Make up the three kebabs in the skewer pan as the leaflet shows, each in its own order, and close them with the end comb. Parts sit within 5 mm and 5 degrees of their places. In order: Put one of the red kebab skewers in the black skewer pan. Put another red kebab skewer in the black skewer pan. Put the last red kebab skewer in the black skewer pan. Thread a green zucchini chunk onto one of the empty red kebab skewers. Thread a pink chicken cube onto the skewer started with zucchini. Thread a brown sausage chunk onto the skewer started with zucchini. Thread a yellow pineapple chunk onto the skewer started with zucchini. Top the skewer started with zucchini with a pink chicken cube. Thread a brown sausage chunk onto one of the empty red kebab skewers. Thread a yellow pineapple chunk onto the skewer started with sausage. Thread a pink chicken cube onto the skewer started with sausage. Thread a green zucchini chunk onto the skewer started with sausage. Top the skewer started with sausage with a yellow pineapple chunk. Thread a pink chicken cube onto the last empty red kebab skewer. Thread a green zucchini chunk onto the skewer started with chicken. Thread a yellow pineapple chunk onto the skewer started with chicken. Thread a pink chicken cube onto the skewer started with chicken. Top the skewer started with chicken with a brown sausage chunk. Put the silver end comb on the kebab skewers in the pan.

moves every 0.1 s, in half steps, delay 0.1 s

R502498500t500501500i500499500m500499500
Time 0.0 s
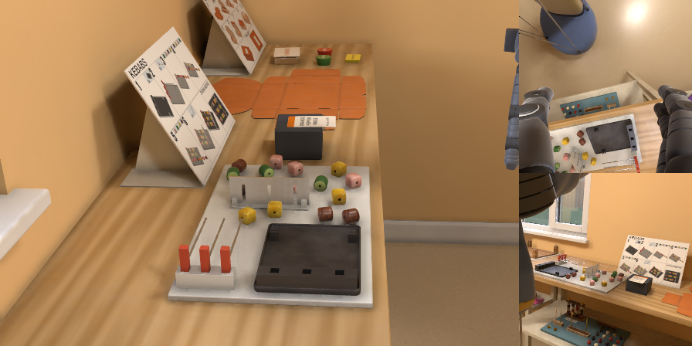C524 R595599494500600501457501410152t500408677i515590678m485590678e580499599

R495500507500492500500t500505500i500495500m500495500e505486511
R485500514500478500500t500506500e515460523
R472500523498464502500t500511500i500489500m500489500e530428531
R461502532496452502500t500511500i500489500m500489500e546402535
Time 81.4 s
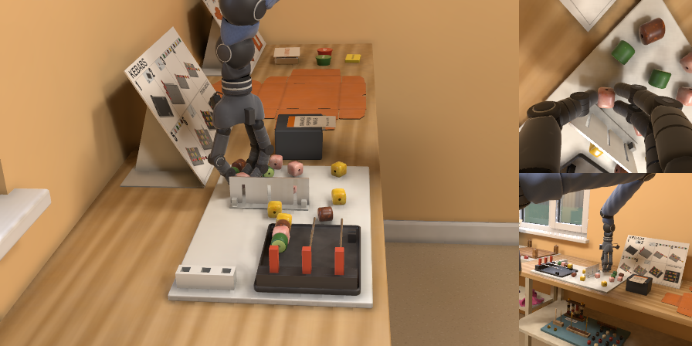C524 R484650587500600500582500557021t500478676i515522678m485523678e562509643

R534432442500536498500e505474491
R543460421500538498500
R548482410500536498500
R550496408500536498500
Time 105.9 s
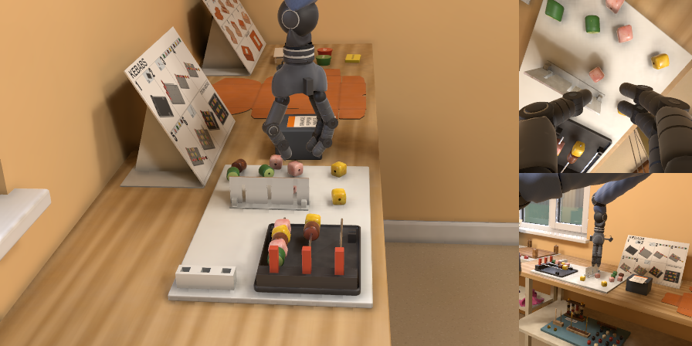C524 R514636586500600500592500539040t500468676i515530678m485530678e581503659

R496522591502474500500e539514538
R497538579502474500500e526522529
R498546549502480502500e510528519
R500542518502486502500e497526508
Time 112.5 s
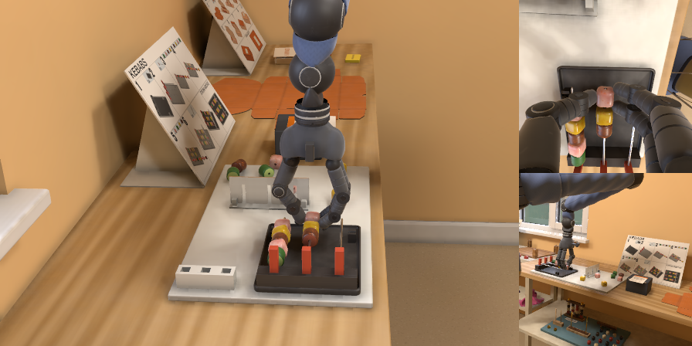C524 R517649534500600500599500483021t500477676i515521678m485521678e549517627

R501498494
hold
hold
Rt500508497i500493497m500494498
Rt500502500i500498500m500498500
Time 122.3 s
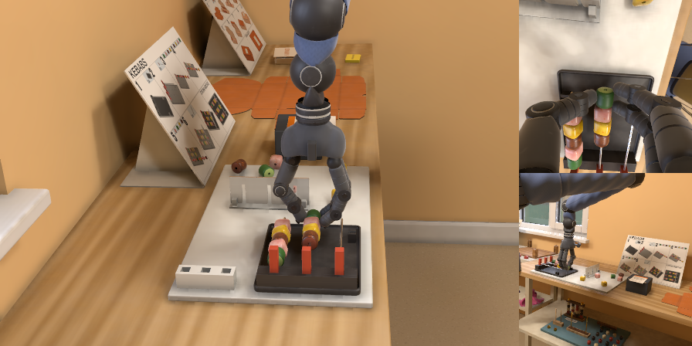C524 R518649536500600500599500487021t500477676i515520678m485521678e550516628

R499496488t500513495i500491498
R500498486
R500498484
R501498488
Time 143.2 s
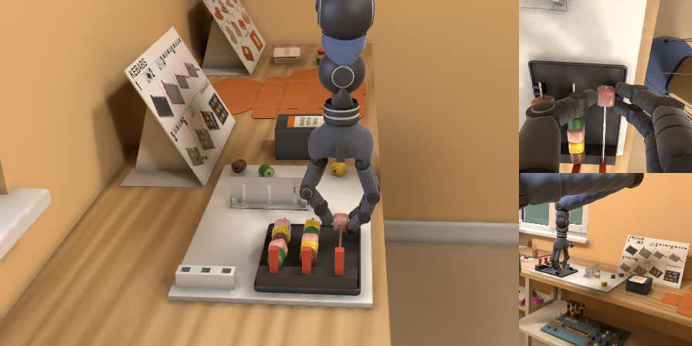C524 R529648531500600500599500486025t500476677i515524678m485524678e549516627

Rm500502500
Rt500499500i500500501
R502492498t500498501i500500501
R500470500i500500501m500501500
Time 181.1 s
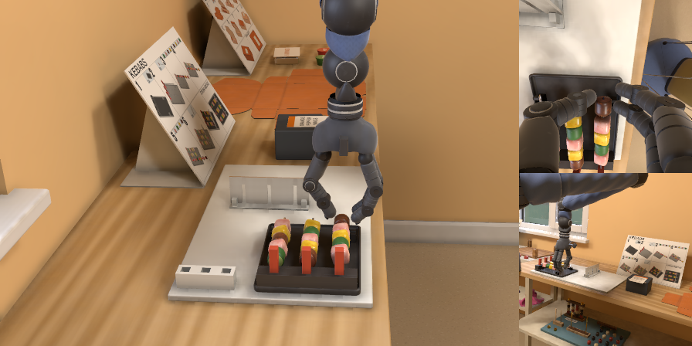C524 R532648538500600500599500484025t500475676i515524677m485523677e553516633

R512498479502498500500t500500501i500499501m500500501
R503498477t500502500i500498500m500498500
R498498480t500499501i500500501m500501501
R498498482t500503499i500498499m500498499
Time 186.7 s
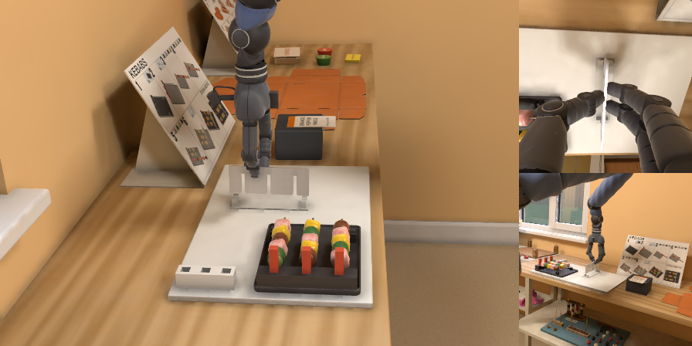C524 R492639572500600505516495599000t500488676i515509677m485509678e561497634

R531462436502500498500
R539478419
R540490413502498498500
R544498412502498498500
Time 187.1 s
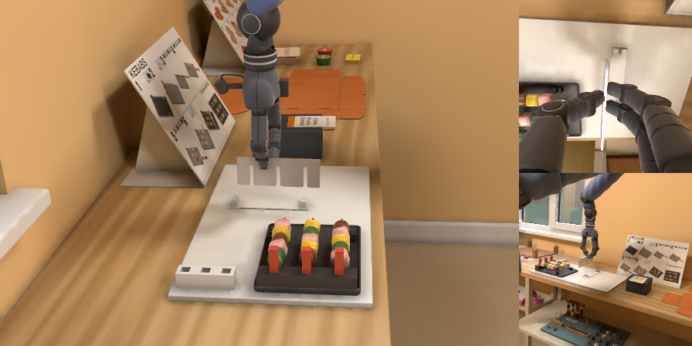C524 R498631561501600505516495599000t500488676i515509677m485509678e560492629

R544500414e474498453
R540502415
R535506421502498498500
R525512439
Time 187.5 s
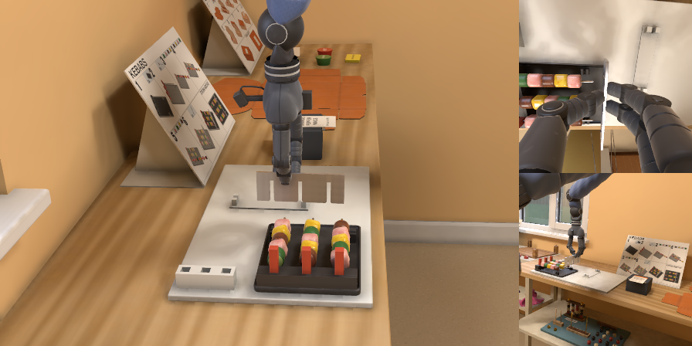C524 R507632542501600506515493599000t500488676i515509677m485509678e555491618

R513516456
R505510477
hold
hold
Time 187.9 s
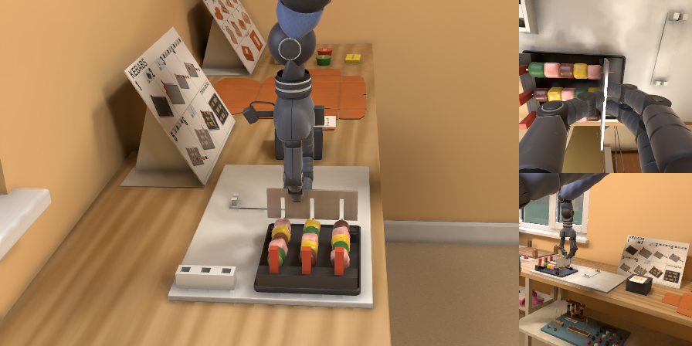C524 R510635533502600507514492599000t500488676i515509677m485509678e550494611

hold
hold
R502500498
R502504500498498498500
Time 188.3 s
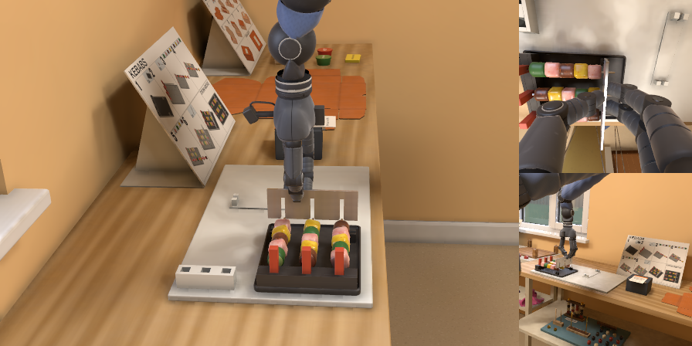C524 R510635533502600507514493599000t500488676i515509677m485509678e550494612

R502508500
R502510500
R502508498
R500508498
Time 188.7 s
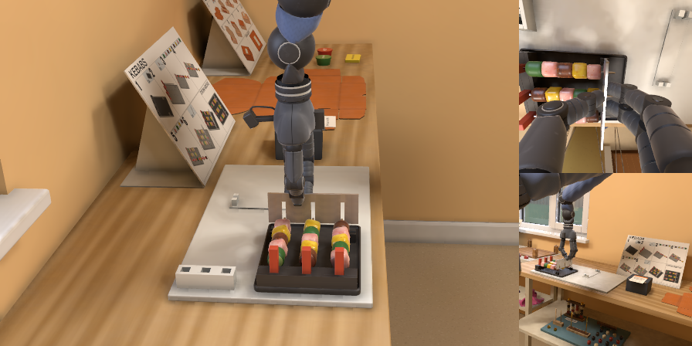C524 R511637533503600506513494599000t500488676i515509677m485509678e550496613

R500508498
R502508498
R502508496
R502510496
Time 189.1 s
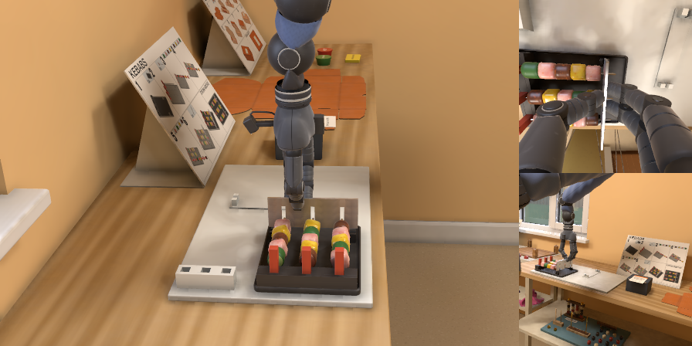C524 R510639533503600506513494599000t500488676i515509677m485509678e549497613

R502510496
R502508498
R502508498
R500508498
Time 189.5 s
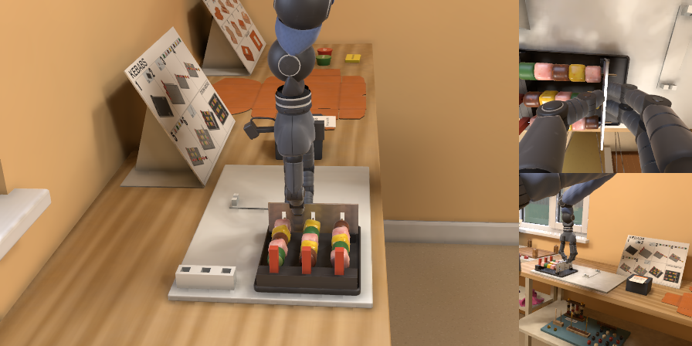C524 R511642533503600506513494599000t500488676i515509677m485509678e548499612

R500508496
R500508496
R502510498
R502508498
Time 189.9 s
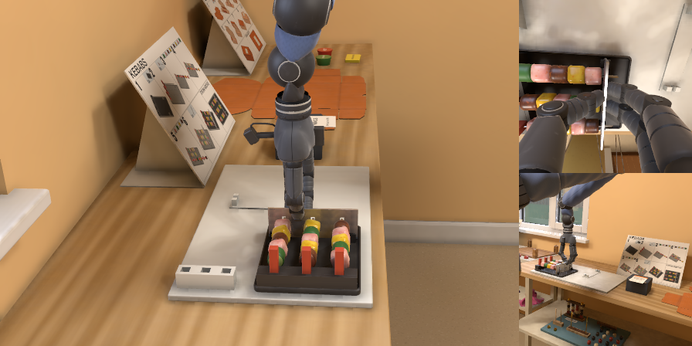C524 R510644533503600506513494599000t500488676i515509677m485509678e547501612

R502504498
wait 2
Rt500511495i500492497m500491496
R502500498t500501500i500499500m500499500
Rt500499500i500501500m500501500
Rt500497500i500503500m500503500
Rt500497500i500504500m500504500
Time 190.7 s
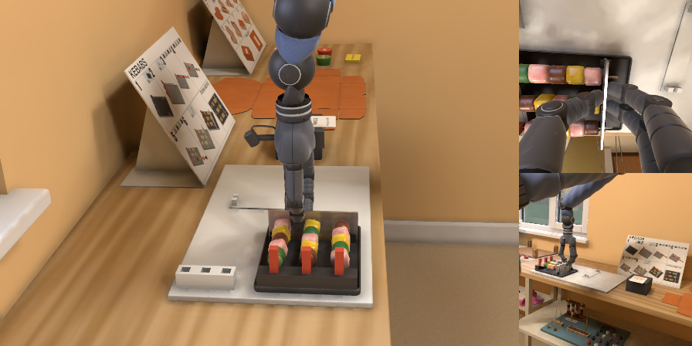C524 R511645533503600506513494599001t500487676i515511678m485511678e547502612

Rt500497500
Ri500503500m500504500
Ri500503500
Rt500499500
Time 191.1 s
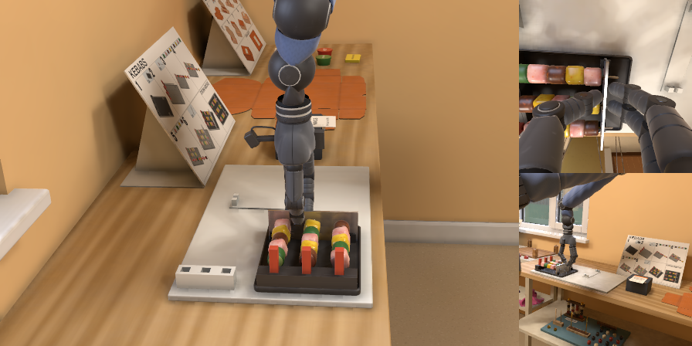C524 R511646533503600506513494599008t500484676i515514678m485515678e547502612

Rt500499500
R500488498t500492500i500507500m500507500
R500468498i500507500m500507500
R504442498498500502500i500507500m500507500e521462512
R509420495494500503500t500489500i500512500m500512500e535450526
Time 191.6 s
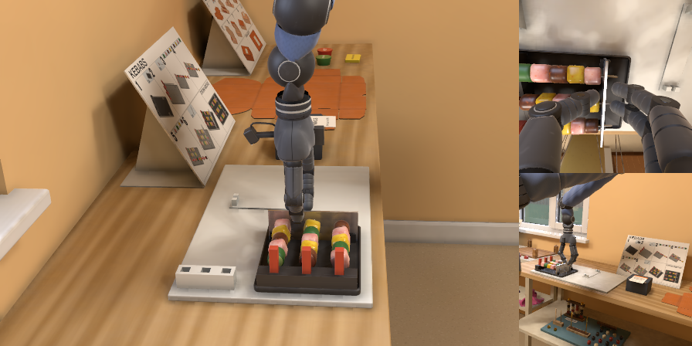C524 R510643533503600506513494599020t500478676i515520678m485520678e548500613

R513414494492500503500t500482500i500519500m500519500e538456536
R512426499492500503500e536464534
R508448499
R504476496498500500500i500504500
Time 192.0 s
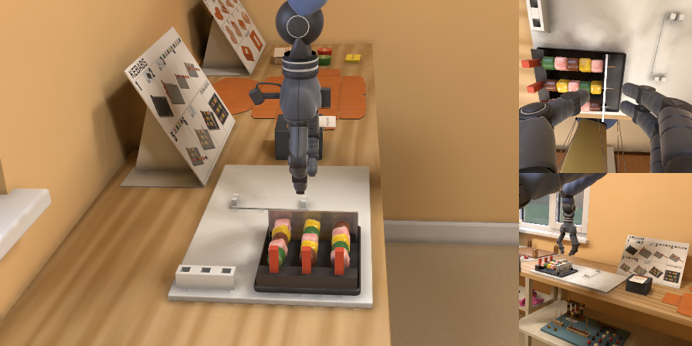C524 R513626533500600501513499599052t500462677i515537678m485537678e556489619

hold
hold
R502498498
hold
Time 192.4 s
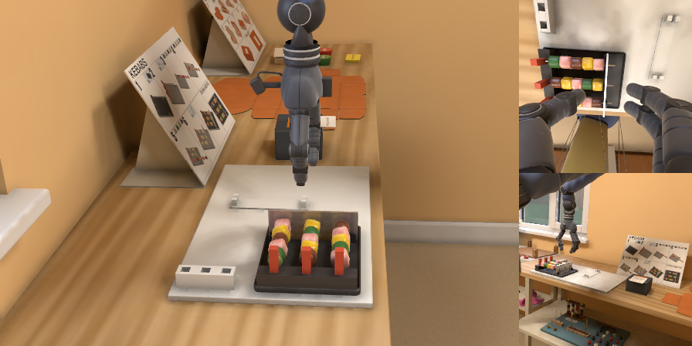C524 R513623533500600500513500599060t500458676i515540678m485541678e557488620

hold
R504496500
hold
R502498498
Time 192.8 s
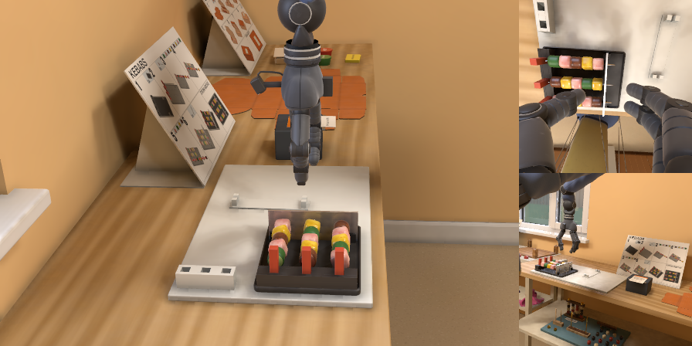C524 R513623533500600500514500599060t500458676i515540678m485541678e558487620

hold
hold
hold
hold
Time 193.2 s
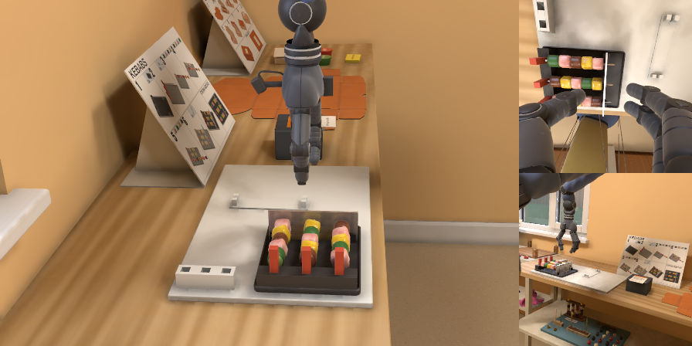C524 R513623533500600500513500599060t500458676i515540678m485541678e558487620

hold
hold
hold
hold
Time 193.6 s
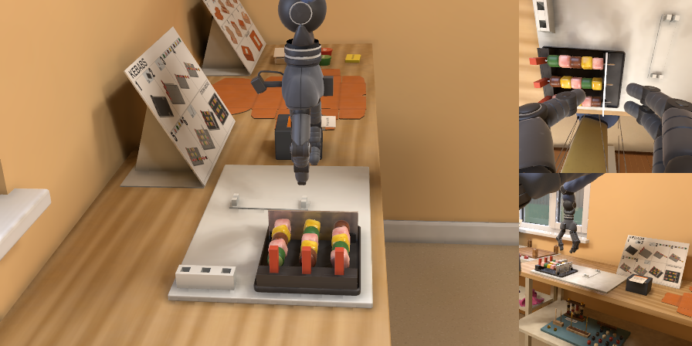C524 R513623533500600500513500599060t500458676i515540678m485541678e558487620

done
